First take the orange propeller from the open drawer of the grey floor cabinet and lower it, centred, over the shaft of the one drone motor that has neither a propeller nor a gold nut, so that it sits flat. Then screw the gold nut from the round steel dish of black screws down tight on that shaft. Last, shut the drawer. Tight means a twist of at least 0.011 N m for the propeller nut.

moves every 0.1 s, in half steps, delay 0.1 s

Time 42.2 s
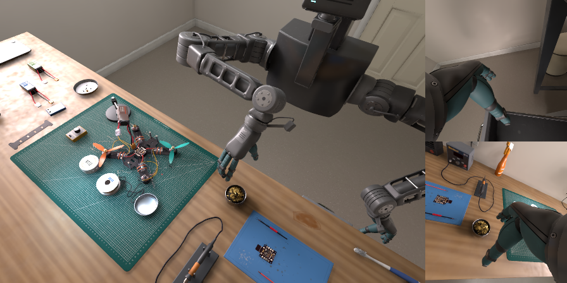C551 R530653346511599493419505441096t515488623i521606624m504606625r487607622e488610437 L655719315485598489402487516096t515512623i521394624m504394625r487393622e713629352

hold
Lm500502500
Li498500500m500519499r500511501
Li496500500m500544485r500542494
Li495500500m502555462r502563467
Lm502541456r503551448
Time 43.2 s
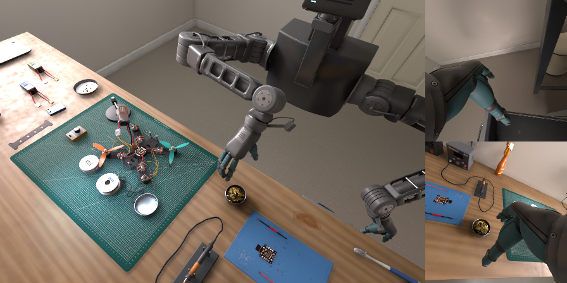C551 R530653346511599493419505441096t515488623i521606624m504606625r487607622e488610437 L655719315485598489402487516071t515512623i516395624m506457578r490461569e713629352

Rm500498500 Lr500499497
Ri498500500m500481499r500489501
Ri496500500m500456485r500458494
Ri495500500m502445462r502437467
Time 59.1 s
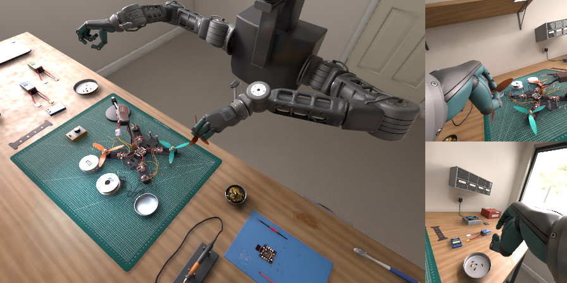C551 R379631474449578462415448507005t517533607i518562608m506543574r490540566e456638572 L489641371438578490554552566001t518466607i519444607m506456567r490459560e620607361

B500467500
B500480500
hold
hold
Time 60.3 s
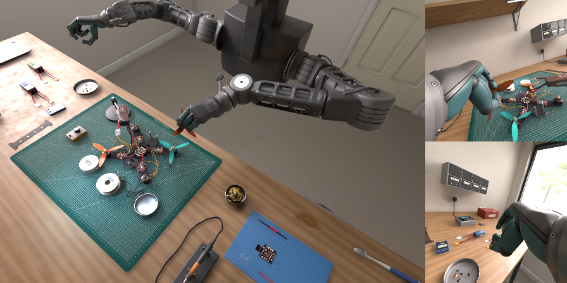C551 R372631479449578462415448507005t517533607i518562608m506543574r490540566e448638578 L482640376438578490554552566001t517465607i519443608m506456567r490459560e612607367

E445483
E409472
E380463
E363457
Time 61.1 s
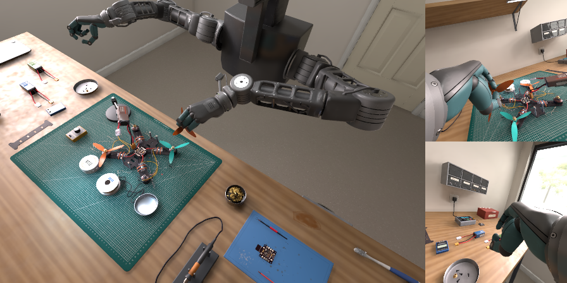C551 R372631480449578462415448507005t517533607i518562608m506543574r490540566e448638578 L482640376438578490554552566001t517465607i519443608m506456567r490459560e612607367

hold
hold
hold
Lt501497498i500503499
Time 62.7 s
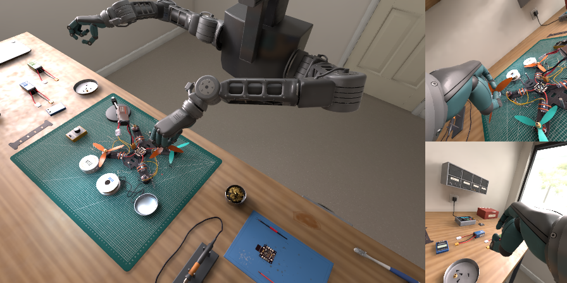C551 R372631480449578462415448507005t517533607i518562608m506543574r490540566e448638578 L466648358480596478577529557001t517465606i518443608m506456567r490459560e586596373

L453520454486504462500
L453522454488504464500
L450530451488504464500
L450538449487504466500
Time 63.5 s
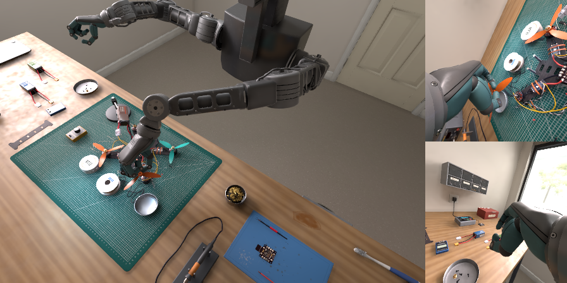C551 R372631480449578462415448507005t517533607i518562608m506543574r490540566e448638578 L451661341518592466585502552001t517465606i518443608m506456567r490459560e553608385

L494520490
hold
hold
hold
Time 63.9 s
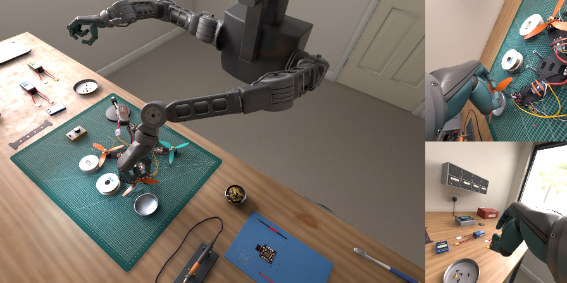C551 R372631480449578462415448507005t517533607i518562608m506543574r490540566e448638578 L450664340518592465585503552001t517465606i518443608m506456567r490459560e552610385

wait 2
L503504513498500501500
L506510528495500503500
L509516539495500503500
L511520540495500503500e511478498
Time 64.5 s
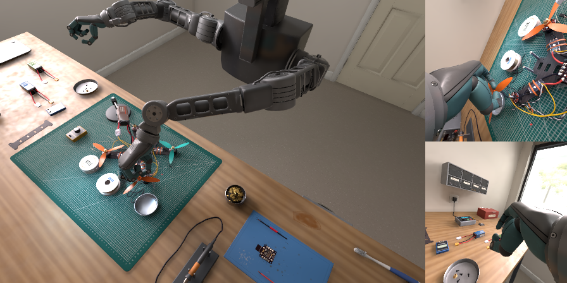C551 R372631480449578462415448507005t517533607i518562608m506543574r490540566e448638578 L451665343517591463585505552001t517465606i518443608m506456567r490459560e554608384

L506516526
L502512511
L500508500
L500506500
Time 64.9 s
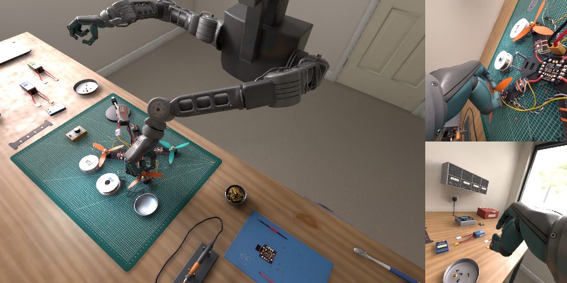C551 R372631480449578462415448507005t517533607i518562608m506543574r490540566e448638578 L452668348515591462585507552001t517465606i518443608m506456567r490459560e555606384

L500504500
L500502500
hold
Lt501498499i501504498
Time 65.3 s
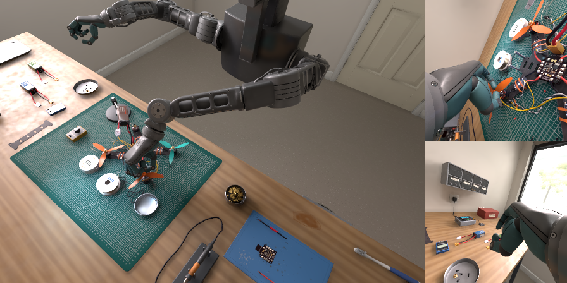C551 R372631480449578462415448507005t517533607i518562608m506543574r490540566e448638578 L452669348516591462585507552001t517465606i518443608m506456567r490459560e555606384

hold
L500502500
L500504500
L500506500
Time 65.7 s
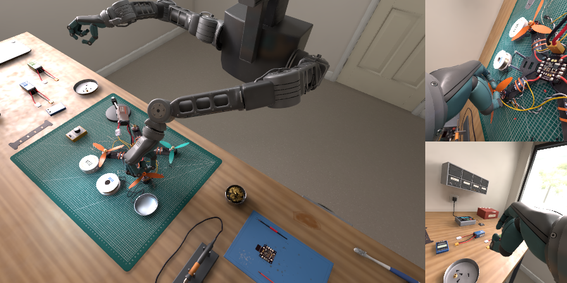C551 R372631480449578462415448507005t517533607i518562608m506543574r490540566e448638578 L452669348516591462585507552001t518466606i519444608m506456567r490459560e555606384

hold
hold
hold
L498500500501500496500
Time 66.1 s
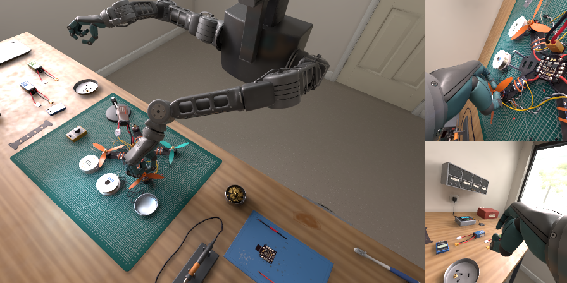C551 R372631480449578462415448507005t517533607i518562608m506543574r490540566e448638578 L452669348516591462585507552001t518466606i519444608m506456567r490459560e555607384

L496500499502500492500
L498502500
L498504500501500496500
hold
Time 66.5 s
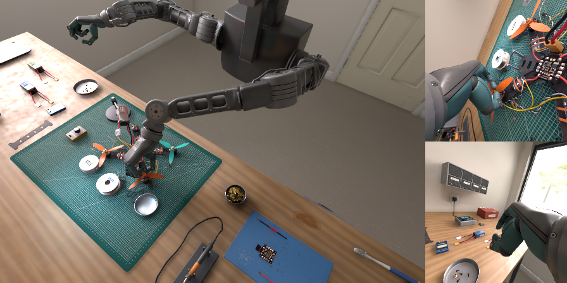C551 R372631480449578462415448507005t517533607i518562608m506543574r490540566e448638578 L452670347519591463586503552001t518466607i519444608m506456567r490459560e553608385

hold
L500500500
hold
hold
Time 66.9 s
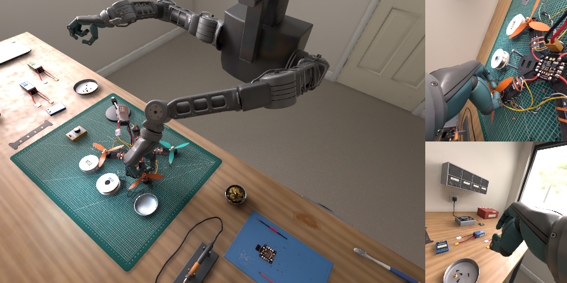C551 R372631480449578462415448507005t517533607i518562608m506543574r490540566e448638578 L452670347519591463586503552001t518466607i519444608m506456567r490459560e553608385

L500502500
L500504500
hold
hold
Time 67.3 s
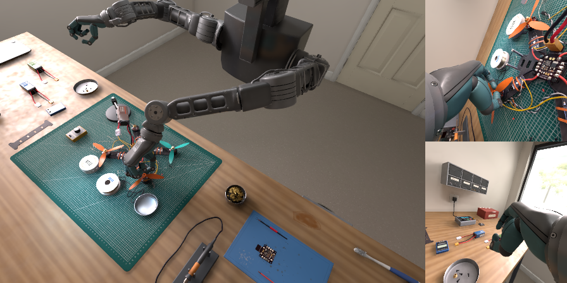C551 R372631480449578462415448507005t517533607i518562608m506543574r490540566e448638578 L452671347519591463586503552001t518466607i519444608m506456567r490459560e553608385

hold
L500504500
L500508500
L500512500
L500512500
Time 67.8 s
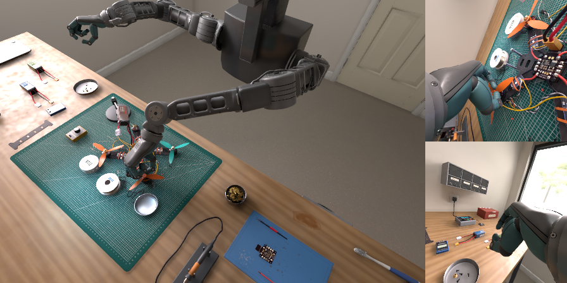C551 R372631480449578462415448507005t517533607i518562608m506543574r490540566e448638578 L452672347519591463586503552001t518466607i519444608m506456567r490459560e553609385

L500510500
L500508500
hold
hold
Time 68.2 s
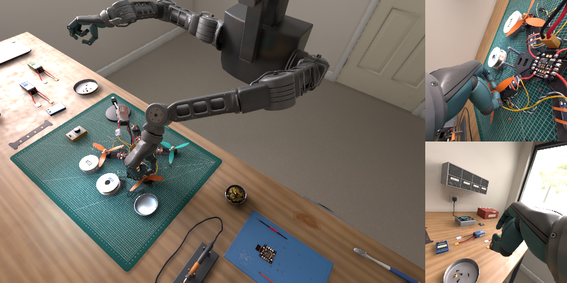C551 R372631480449578462415448507005t517533607i518562608m506543574r490540566e448638578 L452673347519591463586503552001t518466606i519444608m506456567r490459560e553609385

R497512493505500495500 Li500502499
R495524485511500490500 Lt500499500i500501500
R492540473517500481500 Lt500501500i500499500
R489552469522500476500 Lt500504500i500497500
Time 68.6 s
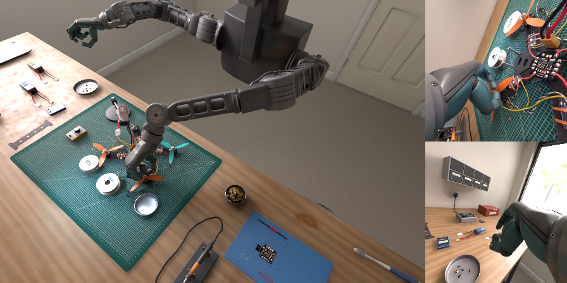C551 R371636477455583468412454504005t517533607i518562608m506543574r490540566e445636575 L452673348519591463586503552001t518466606i519444608m506456567r490459560e553609385

R488558464524500475500 Lt500506501i499495500
R488560464524500475500 L500498500
R490560465524500475500 L500490500t500502500i500497500
R490560465524500475500 L500480500i500497500m500500501r500500501
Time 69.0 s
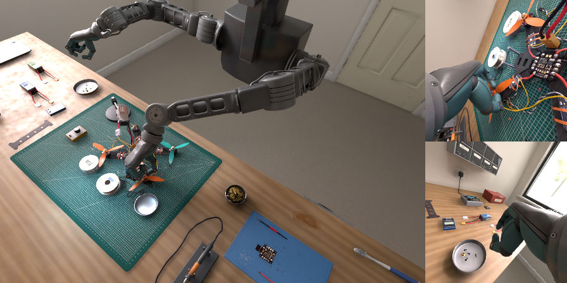C551 R369649471471594483405470498005t517533607i518562608m506543574r490540566e437631565 L452673348519591463586503552009t518472607i518439608m506456567r490459560e553609385

R488564462524500475500 L502466499500500502500t500498499i500498500m500500504r500501503
R486570464522500476500 L509456498501500504500t500498500m500501505r500501504
R488568471516500483500 L526448496501496513500t500498500m500500505r500501504
R490562479510502492500 L545448492503492521500r500500503
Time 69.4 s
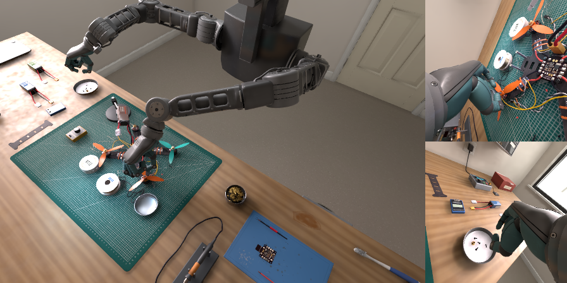C551 R367662464486599497401486494005t517533607i518562608m506543574r490540566e430629554 L453665347516591463585506552008t518470607i518437608m506457572r490460564e557605383

R495550486 L564452488505488530500m500500502
R496538491500500498500 L574460484508486535500
R497520495 L577464485508486537500m500500501
L577466485508486537500
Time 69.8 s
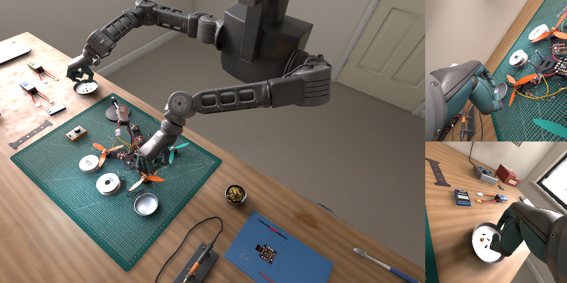C551 R367670462488599499401488494005t517533607i518562608m506543574r490540566e429630551 L465657345500594467578520559007t518469606i518437608m506457574r490460566e571598377

L577466487507486539500
R500500502 L579466486507486539500
L579466488508486537500
L577468485508486537500
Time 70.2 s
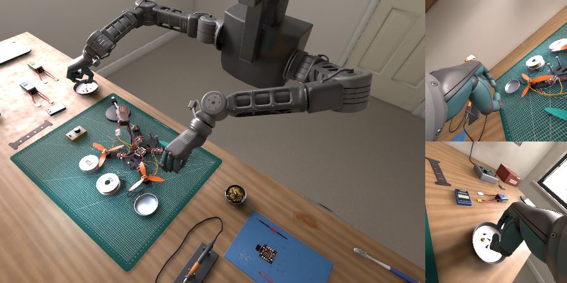C551 R366670462488599499401488494005t517533607i518562608m506543574r490540566e429630551 L482649342475592471562538568007t518469606i518437608m506456574r490460566e600597370

L575468485508486537500e602524493
L575470485508486537500e601528499
L573470488506486534500e594532503
L566474489507488532500e585536506
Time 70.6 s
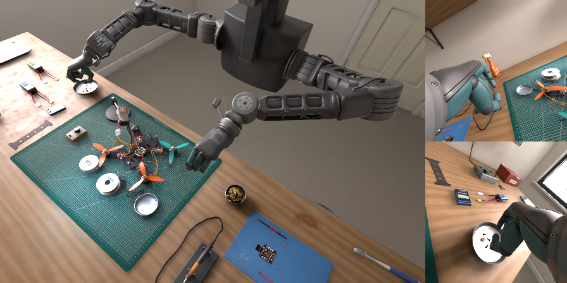C551 R366670462488599499401488494005t517533607i518562608m506543574r490540566e429630551 L496642339455585472544548576007t518469606i518437608m506456574r490460566e620603370

L556478490506490528500
L543484492503492521500
L524492495502494511500
hold
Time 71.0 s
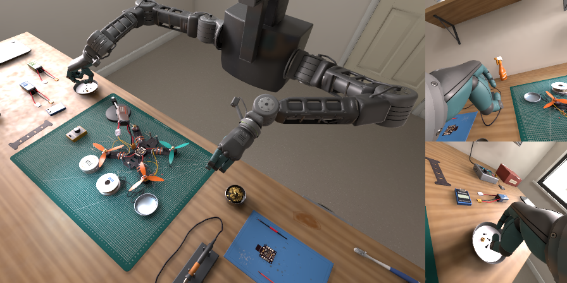C551 R366670462488599499401488494005t517533607i518562608m506543574r490540566e429629551 L504638338444578471532552579007t518469606i518437608m506456574r490460566e630608371

L498500500500500500500
L498500500
hold
R502502499500496500500
R503504497500490502500
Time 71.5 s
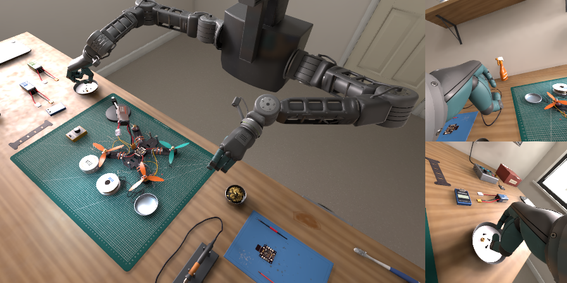C551 R366670462488599499401488494005t517533607i518562608m506543574r490540566e429629551 L504638338444578471531552579007t518469606i518437608m506456574r490460566e631609371

R503506495500482502500
R506508493500474500500
R508510492500468500500
R509512490500466500500
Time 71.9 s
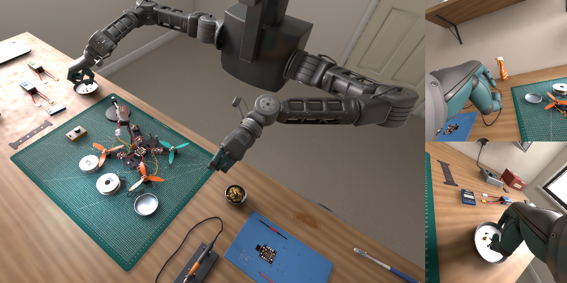C551 R367672461487599497403487480005t517533607i518562608m506543574r490540566e431630554 L504638338444578471531552579007t518469606i518437608m506456574r490460566e631609371

R509512490500466500500
R508510492500468500500
R508510494500474500500
R506510493500480500500
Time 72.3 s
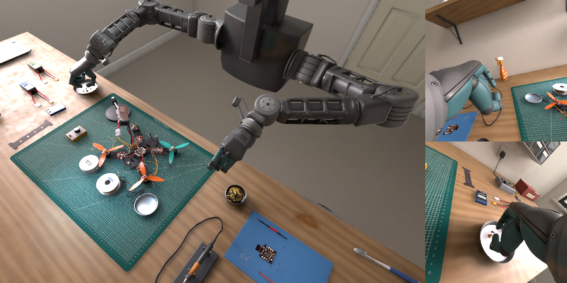C551 R369674459488599495410487458005t517533607i518562608m506543574r490540566e432631557 L504638338444578471531552579007t518469606i518437608m506456574r490460566e631609371

R503512495498486500500
R500514498498490500500
R500514500
R502512500
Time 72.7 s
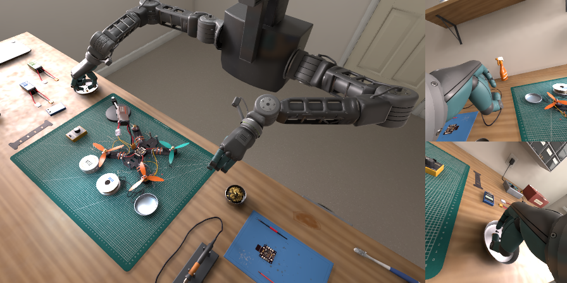C551 R370676458489599493414487450005t517533607i518562608m506543574r490540566e433631558 L504638338444578471531552579007t518469606i518437608m506456574r490460566e631609371

R502510499
hold
R500504500
hold
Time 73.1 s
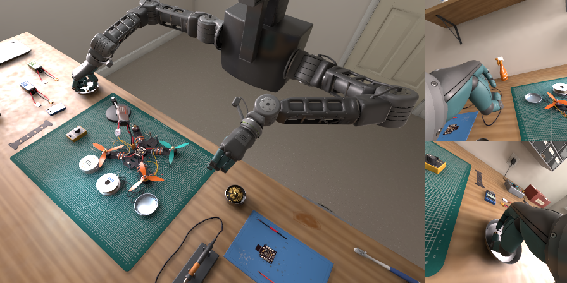C551 R370678458489599493414487450005t517533606i518561607m506543574r490540566e433631558 L504638338444578471531552579007t518469606i518437608m506456574r490460566e631609371

hold
hold
R500504500i500501501
R500508502t500499500
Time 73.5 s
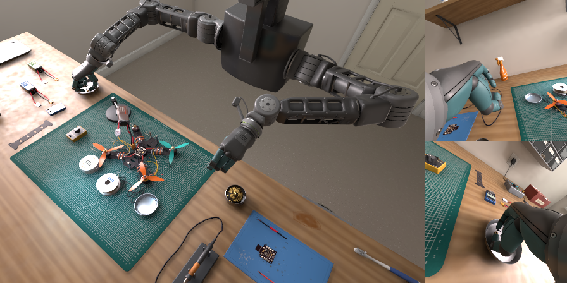C551 R370678458489599493414487450005t517533606i518561607m506543574r490540566e433631558 L504638338444578471531552579007t518469606i518437608m506456574r490460566e631609371

R500510502
R501512502i499501502
hold
R501512502502500499500i499502503
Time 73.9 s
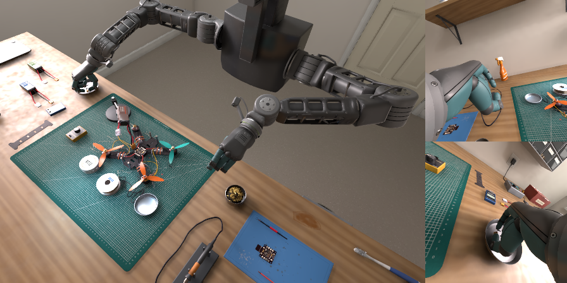C551 R370678458488599492414486450005t517532606i518561607m506543574r490540566e433631559 L504638338444578471531552579007t518469606i518437608m506456574r490460566e631609371

hold
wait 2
R502508500i499503504
R502504500t500504501i500497503
R504504501i500496501
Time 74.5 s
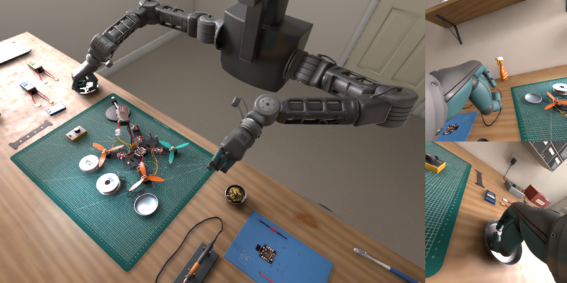C551 R370678458489599493414487450005t517532606i518560607m506543574r490540566e433631558 L504638338444578471531552579007t518469606i518437608m506456574r490460566e631609371

R503506503t500504500i500495500
Rt500503499i500495500
Rt500498499i500500501
Rt500500498i500499499m500500499r500500499
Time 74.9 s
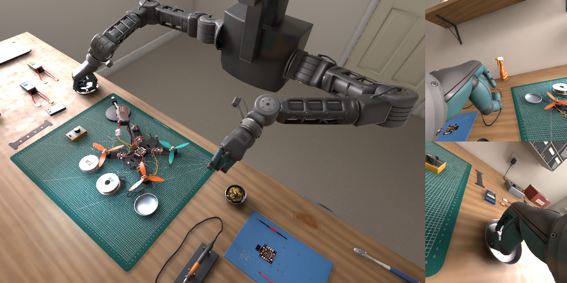C551 R370678458489599493414487450000t517536607i519556607m506543574r490540566e433631558 L504638338444578471531552579007t518469606i518437608m506456574r490460566e631609371

Rt501503498i501497498m500500497r500500497
Rt501503499
Rt501503499i501496498m500500497r500500497
Rm500500497r500500497
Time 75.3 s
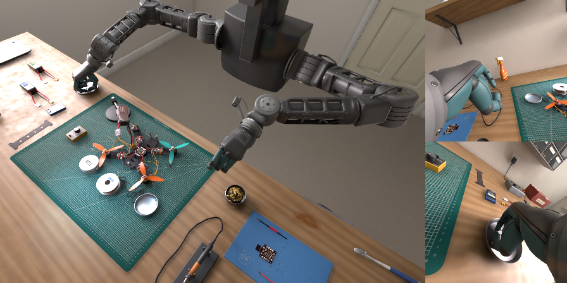C551 R370678458489599494414487450000t518536605i519555607m506543571r490540564e433631558 L504638338444578471531552579007t518469606i518437608m506456574r490460566e631609371

R502502500t500504499m500500497
Rm500500497r500500497
Rm500500497r500501497
hold
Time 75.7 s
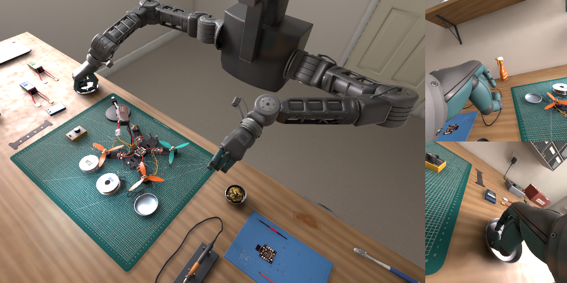C551 R370678458489599494414487450000t518536605i519556607m506543567r490540560e433631558 L504638338444578471531552579007t518469606i518437608m506456574r490460566e631609371

Rt500503499m500500497r500501497
hold
hold
R500496500i500495498m500501499r500501499
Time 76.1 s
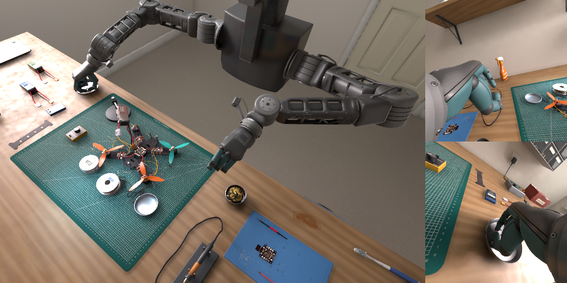C551 R370678458489599494414487450000t518536605i519556607m506543564r490542557e433631558 L504638338444578471531552579007t518469606i518437608m506456574r490460566e631609371

R500490500
R500482500
R500480500
R500476500
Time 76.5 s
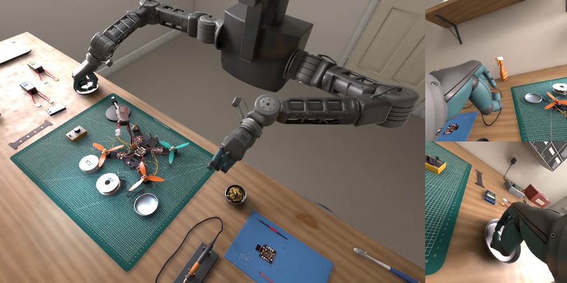C551 R370676458489599494414487450000t518536606i519555608m506544563r490543556e433631559 L504638338444578471531552579007t518469606i518437608m506456574r490460566e631609371

R500470500
R500462500
R500460500
R500472498
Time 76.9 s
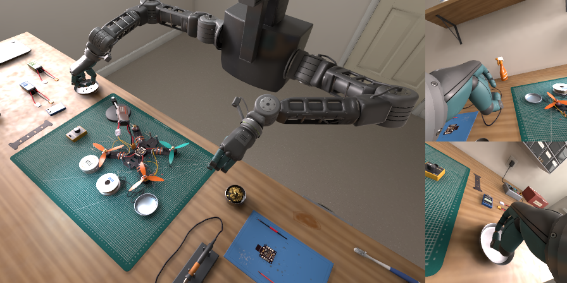C551 R370670458489599494414487450000t518536606i519555608m506544563r490543556e433631558 L504638338444578471531552579007t518469606i518437608m506456574r490460566e631609371

hold
R500500500
hold
hold
Lt503498501i499497501m500500501
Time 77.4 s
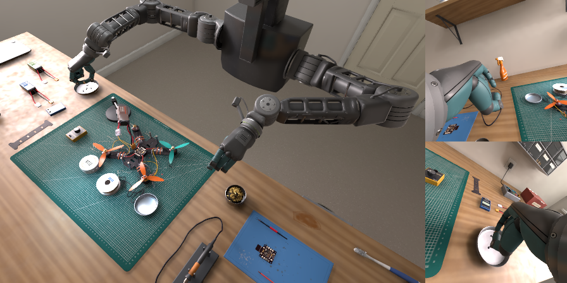C551 R370667458489599494414487450000t518536606i519555608m506544563r490543556e433630558 L504638338444578471531552579007t518469606i518437608m506456574r490460566e631609371

Lt524486502i498480509m499498517r500501507
Lt542469495i500450508m497473545r498492533
Lt543453482i505436496m496421544r495451553
Lt522447470i507443480m499401515r492407532
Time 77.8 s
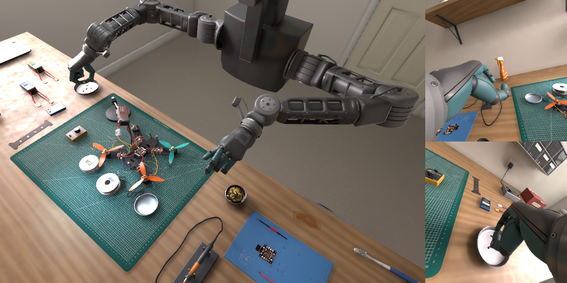C551 R370667458489599494414487450000t518536606i519555608m506544563r490543556e433630558 L504638338444578471531552579018t559442604i518389617m503429621r488451602e631609371

Lt495453469i509469481m501418482r493405497
Lt490473481r498442477
Lt495491492i504498499m501489490r500480484
Lt497503506i502506506m500523515r501505504
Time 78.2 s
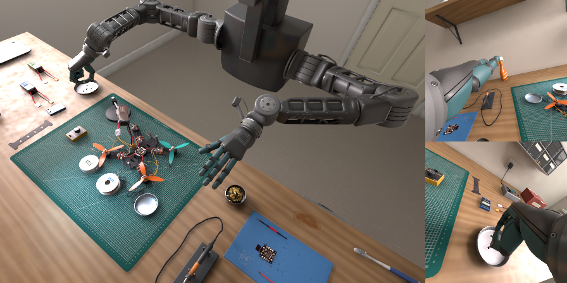C551 R370667458489599494414487450000t518536606i519555608m506544563r490543556e433630558 L504638338444578471531552579029t559398574i526358598m504348604r482357599e631609371

Lt493512514i502519516m500581518r503553522
Lt484518518i503521517m501607479r507597499
Lt478518513i501524515m501580442r507591456
Lt481513508r500551442
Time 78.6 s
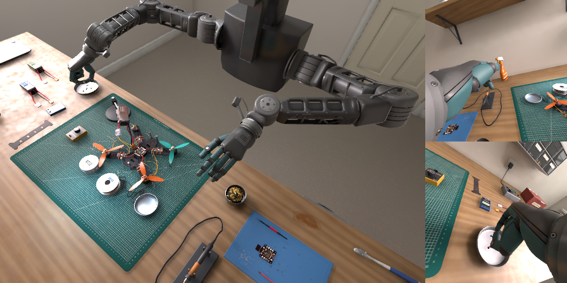C551 R370667458489599494414487450000t518536606i519555608m506544563r490543556e433630558 L504638338444578471531552579000t544414593i529380617m505457591r489451600e631609371

Lt489504499r500512462
Rt500503500i501495497m500501499r500501500 Lt496503500i500503501m500499493r501501489
Lt500503501m500500497r501499494
R505490495500496500500 L500500500504498501500t500503501
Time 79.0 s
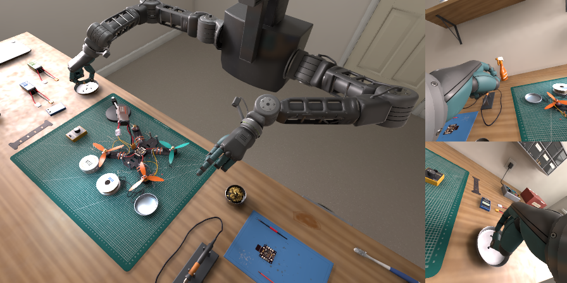C551 R370667458489599494414487450000t518535607i519554607m506545562r490543556e433630558 L504638338444578471531552579000t533420594i529390621m505459564r490463562e631609371

R511470488500492500500t501505498i501496498 L498500500511496505500
R522444476500486500500 L496500499519494508500
R531420466500480500500 L492502498528490513500r500500499
R541408456500474498500t500506496 L492500500533488516500
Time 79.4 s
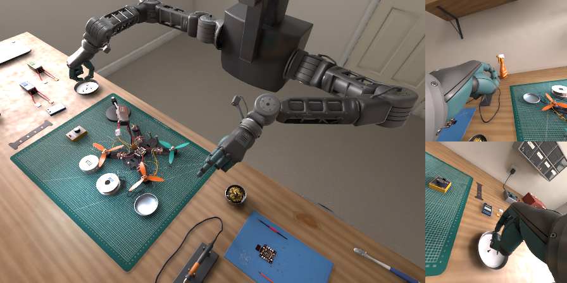C551 R374658454490599493419487443000t518535608i520552606m506545562r490543556e432629556 L504639338441578478525543586000t533422594i529390621m505460564r490462559e630609371

R547410447502474499500e486474464 L492500500535488516500
R556426437502476499500e483468457 L492502500535488516500
R563446424502480499500 L492502500535488516500
R567470415500484498500 L492502500534488514500
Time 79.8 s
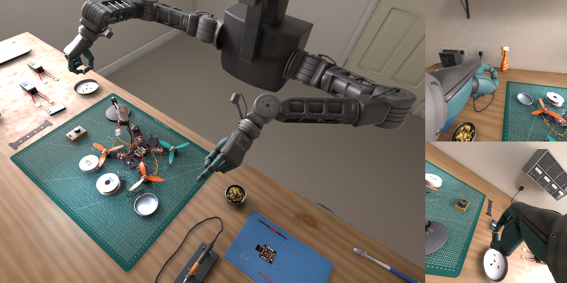C551 R385642442492599493430489430000t517535608i520552606m506545562r490543556e428624548 L502639338434574492513523596000t533422594i529390621m505460564r490462558e629609370

R570486410500488500500 L494500501534488514500e494496499
R571498408500490500500 L494504501535488516500
R571500408500490500500 L494504501535488516500
R571500408500490498500t501506496i500498500 L494504499535488516500
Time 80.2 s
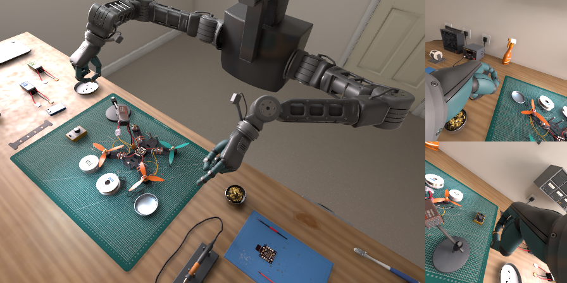C551 R400641423492599492436489424000t517535608i520552606m506545562r490543556e425619534 L500639339426567503503499600000t533422594i529390621m505460564r490462558e628610370

R571500408500490498500 L492502500533488516500
R571500408498490500500 L492504498533488516500
R570500410498490500500e502476420 L494504501536488515500
R570500410500490500500 L493504503536488515500
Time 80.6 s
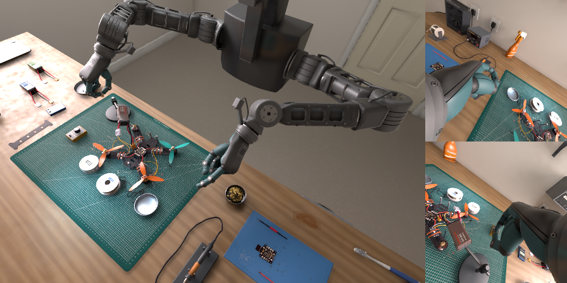C551 R414641405494599492441490420000t518536607i519554608m506545562r490543556e424615518 L498640339419557511496475597000t533422594i529390621m505460564r490462558e627611369

R570498410500490500500 L493502503535488516500e498502500
R571502408500490500500 L491502502533488516500
R569508407500488500500t500504499m500500501 L494504501533488516500
R567516407500486500500t500503499i500498498m500499503r500499502 L493506503535488516500
